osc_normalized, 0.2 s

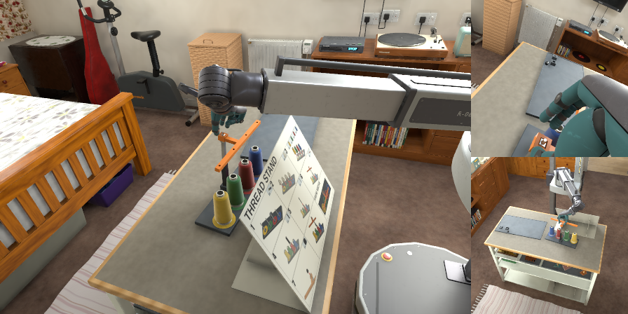R 789 187 263, 30 -8 -95, -13 -99 5, 31, tips 15 24 122, 24 70 123, 6 71 123, -9 31 78, -18 32 70. Base. Camera 456 864 703, 32 -74 -59, -93 -35 -8

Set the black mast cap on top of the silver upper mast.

[-0.035, 0.015, 0.109, 0.000, 0.000, 0.000, 0.33, 0.000, 0.000, 0.000, 0.000, 0.000, 0.000, 0.000, 0.000, 0.000, 0.000, 0.000, 0.000, 0.000, 0.000, 0.000, 0.000, 0.000, 0.000]
